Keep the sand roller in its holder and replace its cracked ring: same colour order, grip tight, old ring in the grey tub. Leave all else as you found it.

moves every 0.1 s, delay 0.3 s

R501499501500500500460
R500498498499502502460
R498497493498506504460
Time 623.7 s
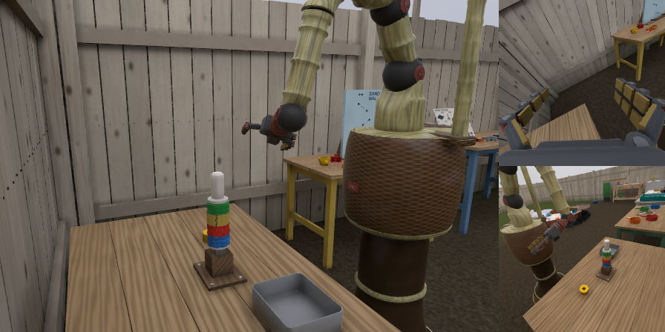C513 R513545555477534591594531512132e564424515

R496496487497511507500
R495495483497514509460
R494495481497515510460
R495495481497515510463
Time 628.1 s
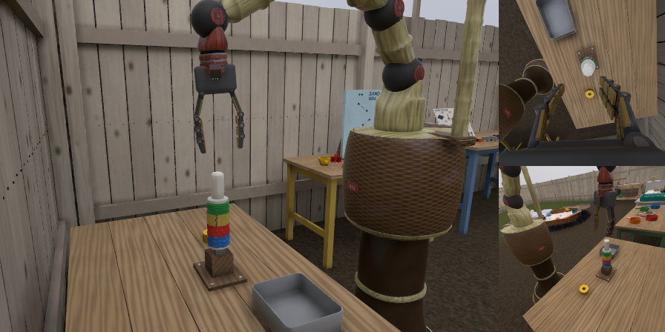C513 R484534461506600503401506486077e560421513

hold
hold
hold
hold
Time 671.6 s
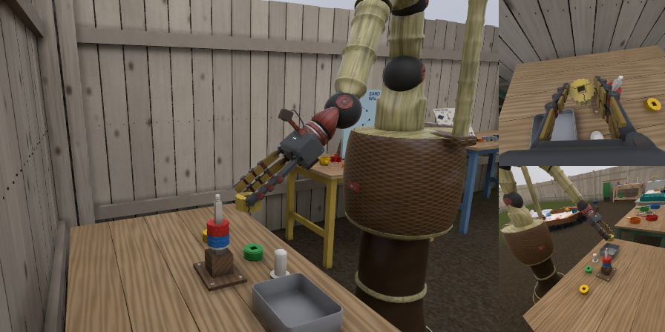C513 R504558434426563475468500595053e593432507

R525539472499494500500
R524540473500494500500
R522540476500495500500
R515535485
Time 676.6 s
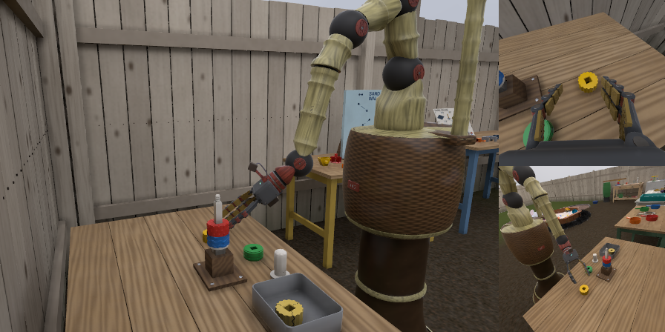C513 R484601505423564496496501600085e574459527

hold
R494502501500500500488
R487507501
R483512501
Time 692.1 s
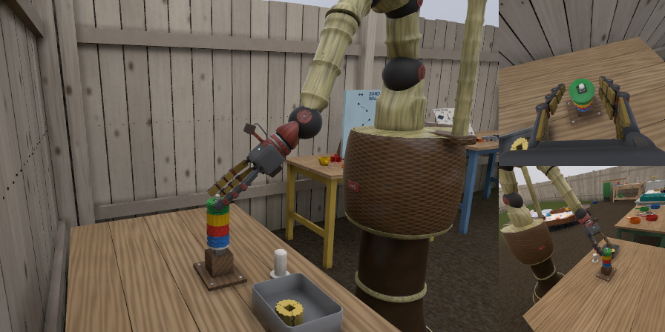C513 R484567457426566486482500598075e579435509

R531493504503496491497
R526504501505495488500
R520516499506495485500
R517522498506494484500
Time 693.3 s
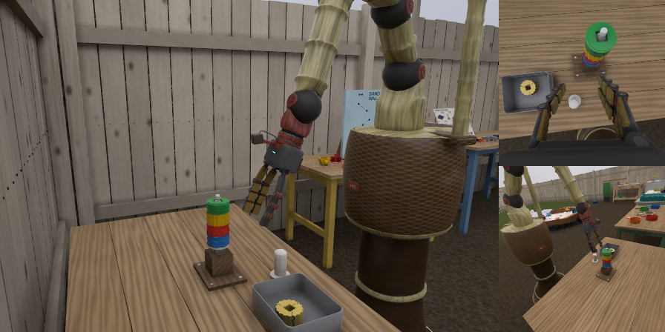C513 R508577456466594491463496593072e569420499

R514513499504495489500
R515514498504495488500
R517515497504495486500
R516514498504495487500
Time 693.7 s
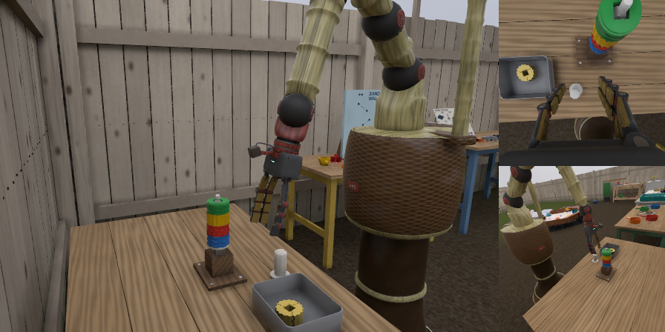C513 R513582456479598494457497590072e565422497

R512509499503496491500
R507504500501498495500
R503500501500499498500
hold
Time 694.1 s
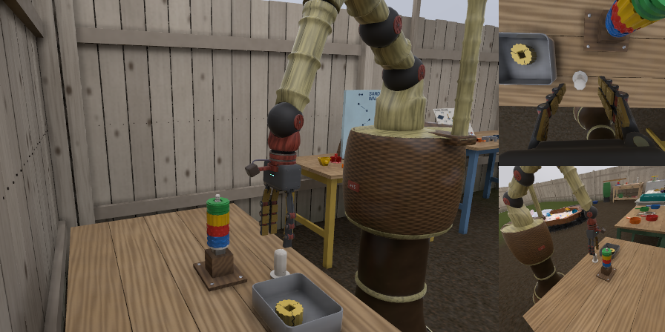C513 R520590455499600500450499587072e561430493

hold
R500509500500500500481
R500521500
R501530501
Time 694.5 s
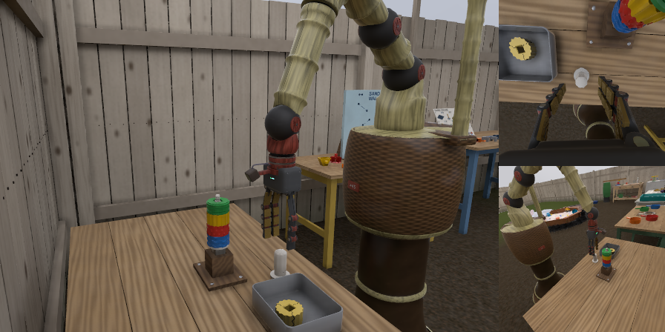C513 R520590455500600500449500586072e560431493

R501530501499500501500
R501527501
R502521501
R501510501
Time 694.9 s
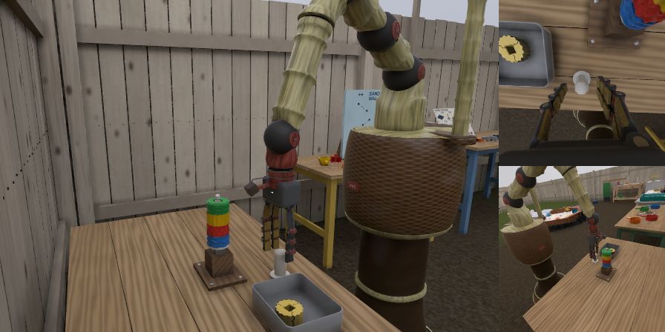C513 R520602454501600500449500586057e557440489

R501503502
R500498501
R501498501500500500467
hold
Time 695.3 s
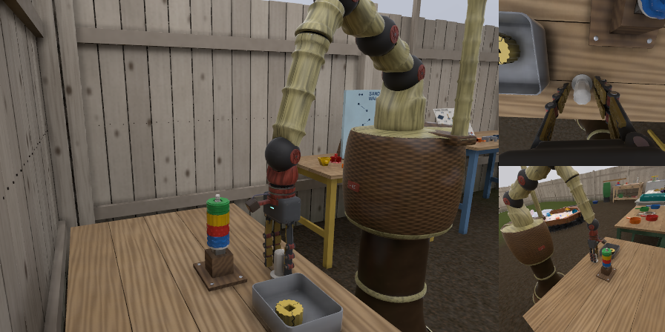C513 R520608454500600500449500586053e555445488

hold
hold
hold
hold
hold
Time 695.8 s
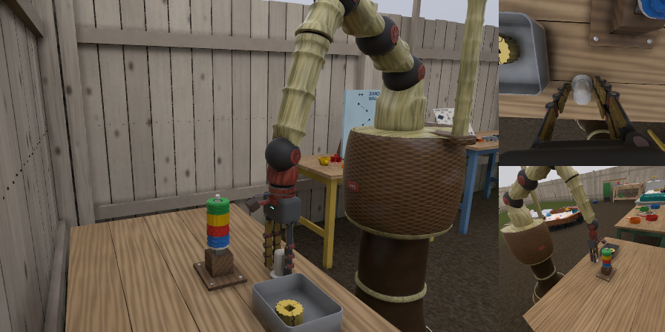C513 R520608454500600500449500586047e556445488

hold
hold
hold
hold
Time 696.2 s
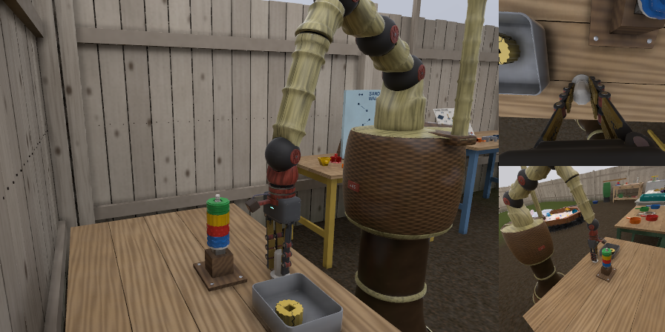C513 R520608454500600500449500586030e556445488

hold
R500485501
R499470502
R495456502500501500500
R490451502500502500500
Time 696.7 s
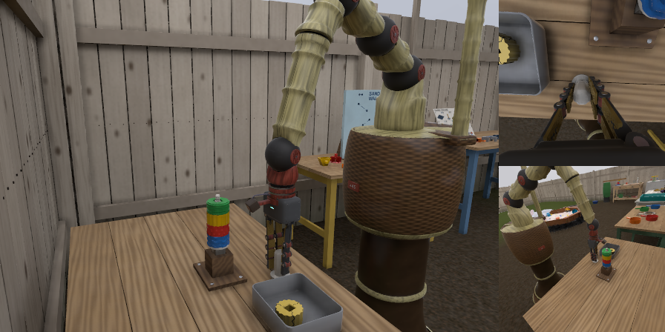C513 R520608454500600500449500586030e556443488

R484448502500503500500
R480449502500503500500
R478449502500503500500
R478450502500504500500
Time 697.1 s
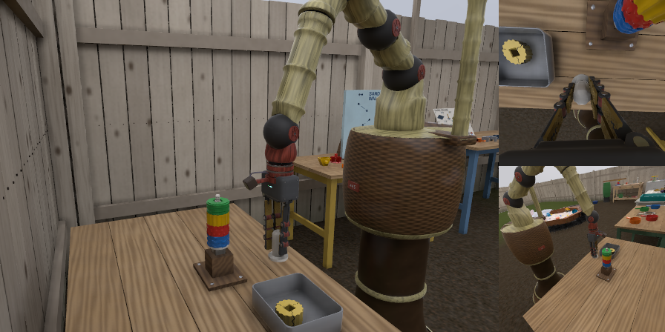C513 R518592455499600500451500587030e559433493

R477450502500504500500
R474452503500504500500
R469456503500504500500
R464462504501503500500
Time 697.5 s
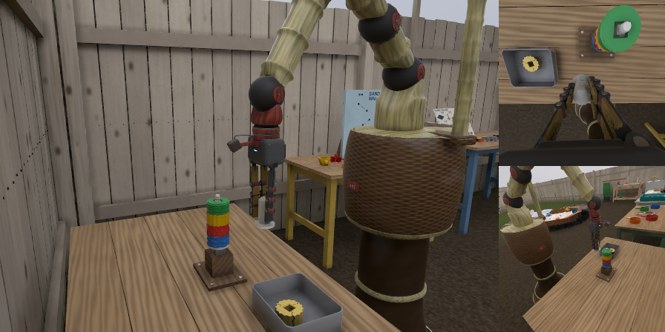C513 R508569455499600499456500590030e563419502

R458472504501503500500
R457484504500503500500
R469499503499503500500
R485509502
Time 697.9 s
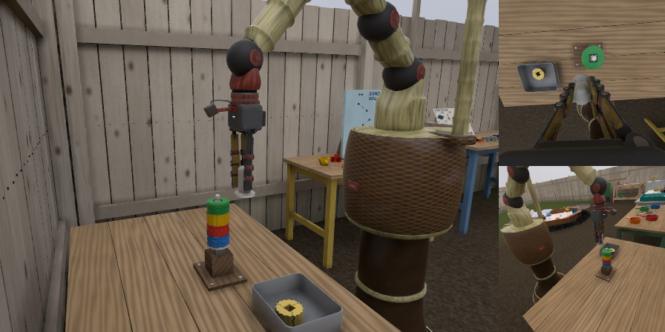C513 R496553456499600500460500592030e562417506

R497508502500500501500
R501501501
hold
hold
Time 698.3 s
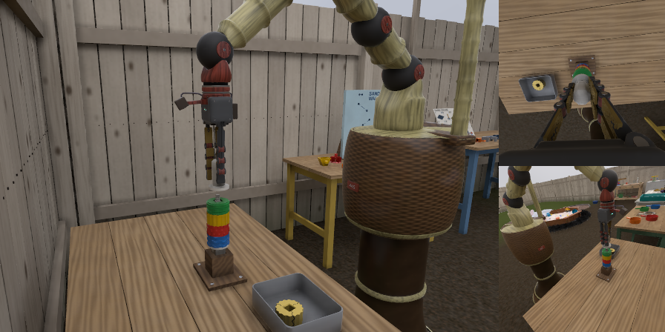C513 R482553457500600500464501593030e555424507

hold
hold
R500503502
R500507502
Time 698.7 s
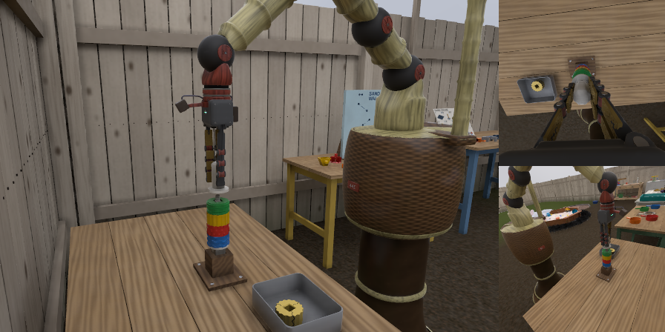C513 R482552457500600500463500593030e555424507

R500509501
R500507501500504500500
R501504501500523500500
R501500502500544500500
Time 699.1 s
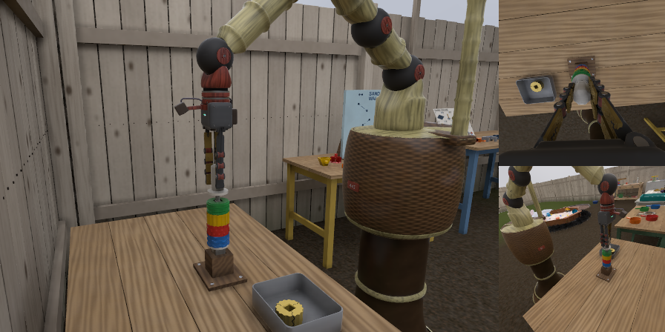C513 R482554457500600500463500593030e554425507

R501500502500554500500
R501500502500557500500
R501500502500557500500
R501500502500556500500
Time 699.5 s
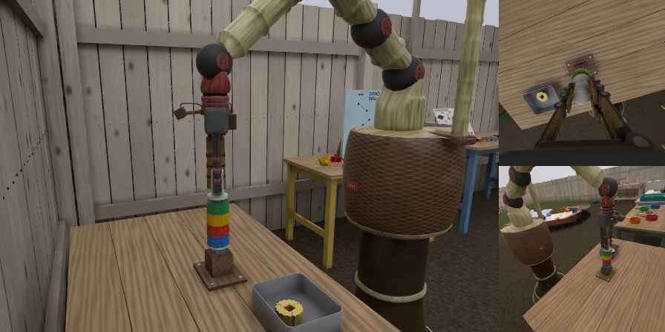C513 R481557457500600500505500600030e553426506

R501500502500556500500
R501500502500557500500
R501500502500557500500
R501500502500557500500
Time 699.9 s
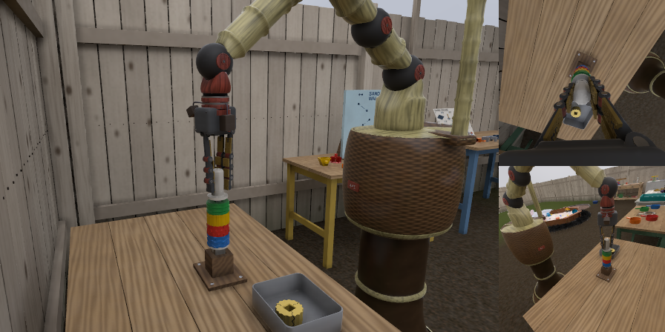C513 R482557457500600500577500563030e553426506

R502500501500557500500
R502500501500557501500
R502500501500556501500
R501500501499556500500
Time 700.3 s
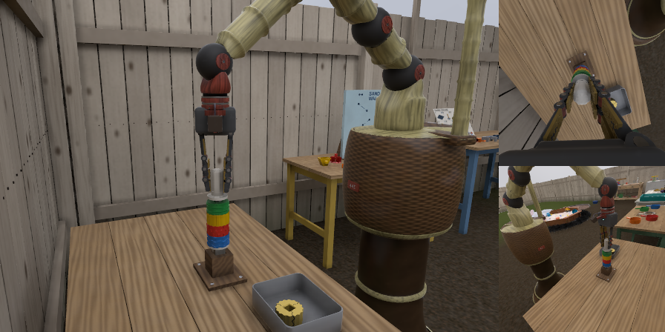C513 R482557457501600500599500485030e553426506

R501500501499557500500
R501500501500557500500
R501500501500557500500
R501500501500557500500
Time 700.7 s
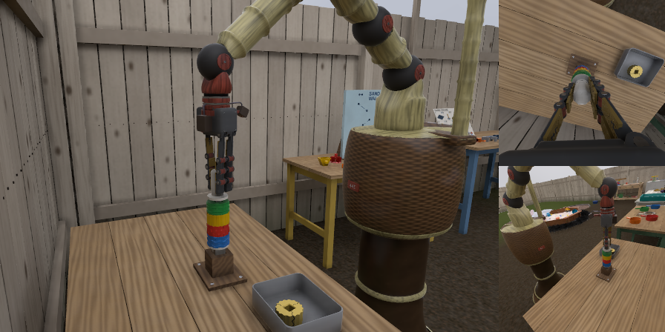C513 R482557457500600500556500417030e553426506

R501500501500557500500
R501500501500556500500
R501500501500556500500
R501500501500557500500
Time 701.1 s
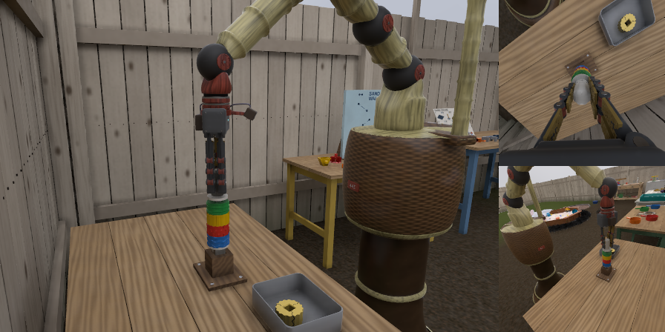C513 R482557457500600500486500401030e553427506

R501500502500557500500
R500500502500557500500
R500500502500557500500
R501500501500556500500
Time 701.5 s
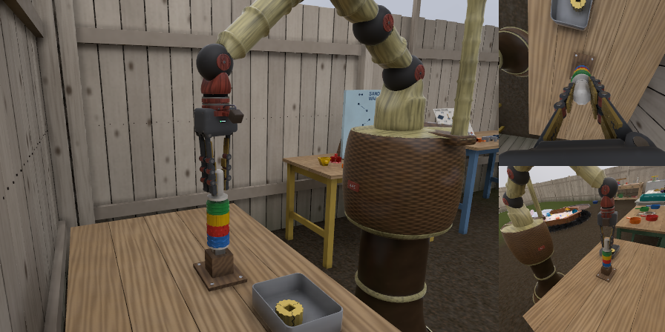C513 R482557456500600500417500444030e553427506

R501500501500556500500
R501500502500553500500
R501500502500534500500
R501500502500513500500
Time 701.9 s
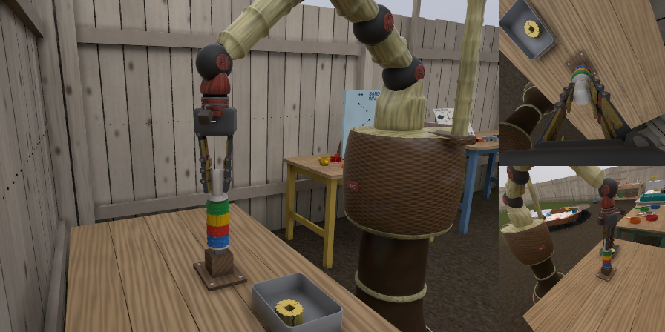C513 R482557456500600500403500523030e553427506

hold
hold
R501500502500500500513
hold
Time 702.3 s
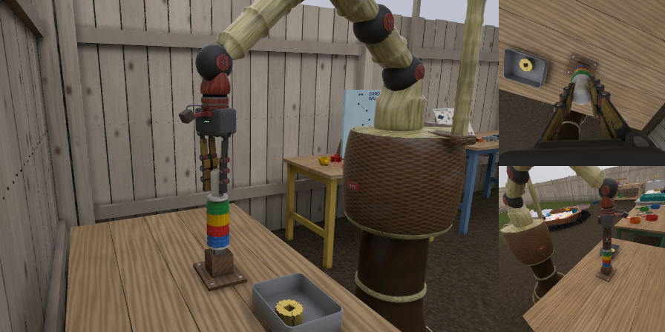C513 R481557456500600500426500568030e553427506

hold
hold
R501498501
hold
R501497501499496501500
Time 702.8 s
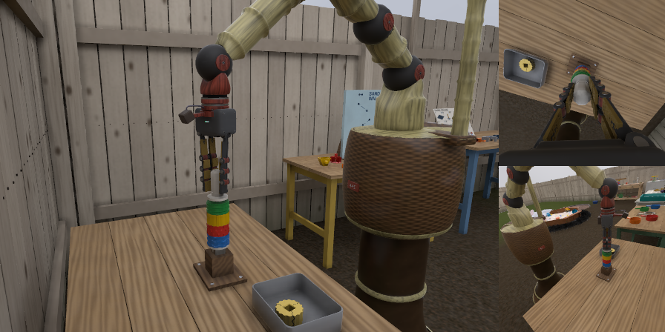C513 R481558457500600500427500568034e553427506

R501498501499477500500
R501498502500457500500
R501499502500446500500
R501498501500444500500
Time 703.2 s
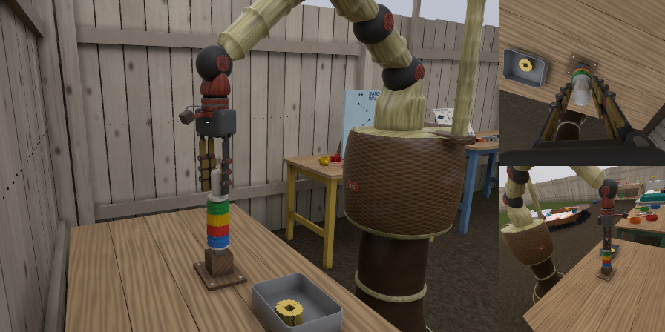C513 R482558456500600500422500563043e553427506

R501498501500444500500
R501498502500444500500
R501498502500445500500
R500497501499445500500
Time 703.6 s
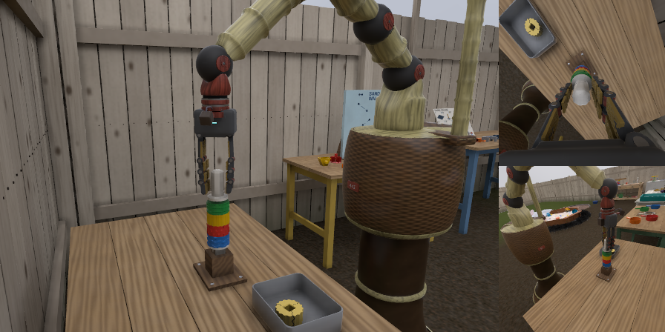C513 R482558456500600500401500490043e553427506

R500498501499444500500
R501498502500444501500
R501498502500444501500
R501498501500444500500
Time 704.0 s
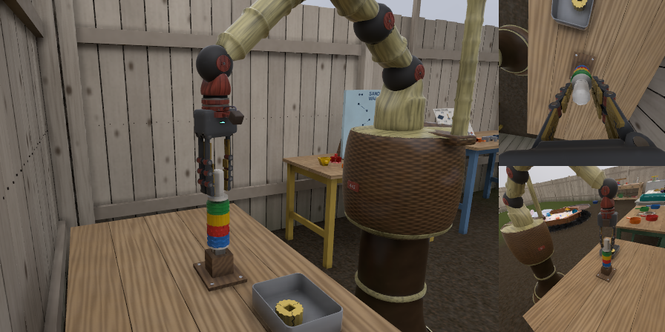C513 R482558456500600500440500420043e553427506

R501499502500445500500
R501499502500445500500
R501498502500444500500
R501498501500444500500
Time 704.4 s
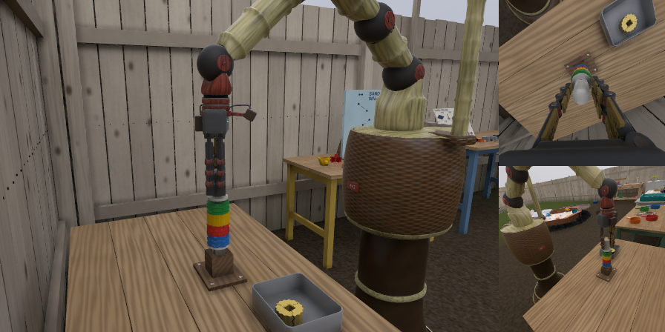C513 R482558456500600500519500402043e554427506

R501498501500444500500
R501498501500444500500
R501498502500445500500
R501498502500445501500
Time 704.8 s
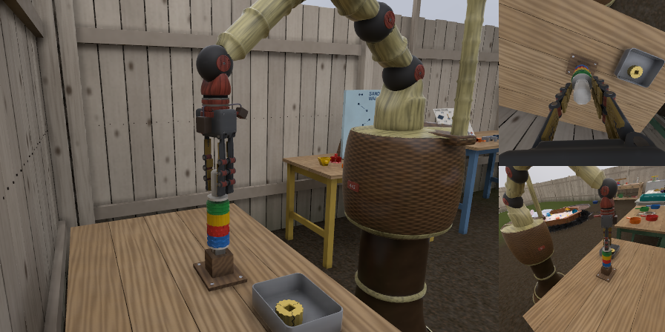C513 R482558457500600500585500448043e554427506

R501498501500444501500
R501498501500448500500
R500498501500467500500
hold
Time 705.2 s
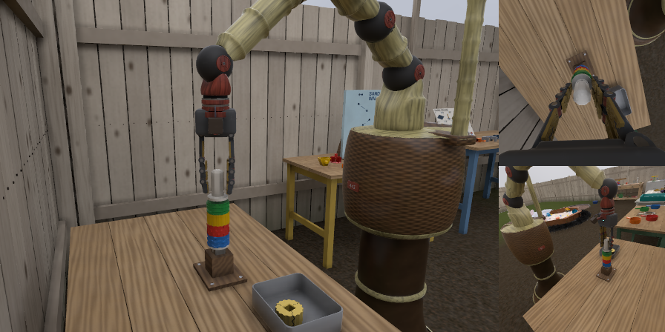C513 R482558457500600500596500527043e554427506

hold
R501498502499500500476
hold
hold
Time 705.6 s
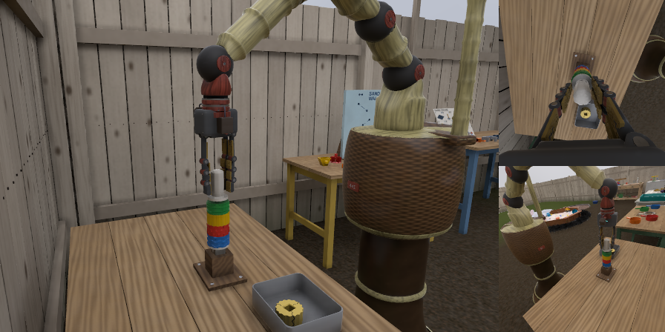C513 R482558457500600500578500562043e554428506

R501498501
hold
hold
hold
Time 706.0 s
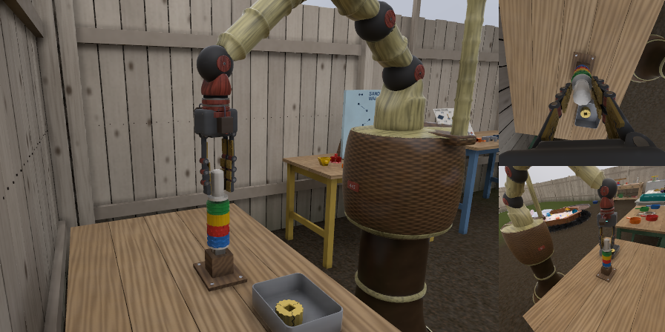C513 R482558457500600500578500563043e554427506

hold
hold
hold
R501498501500504500500
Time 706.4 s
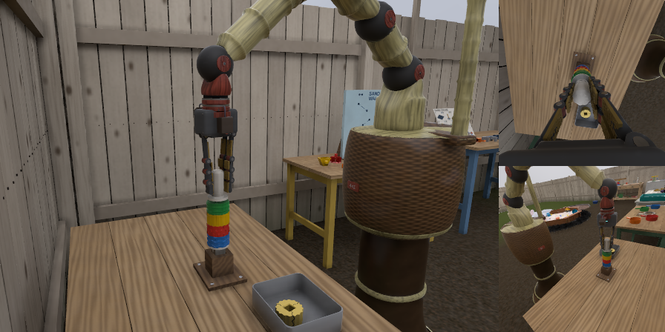C513 R482558457500600500578500563030e554427506

R501498501500523500500
R501498501500544500500
R501498501500554500500
R501498501500556500500
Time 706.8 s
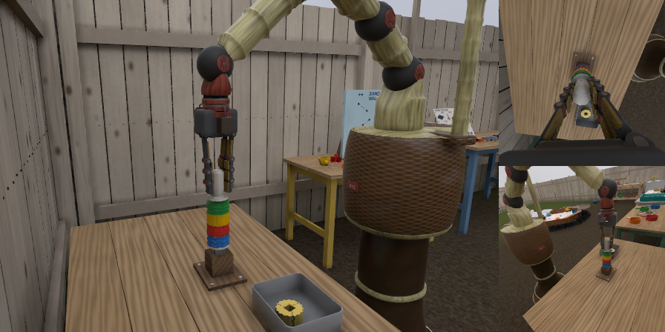C513 R482558457500600500579500561030e554427506

R501498502500556500500
R501498502499556500500
R501498502499556500500
R500498501499555499500
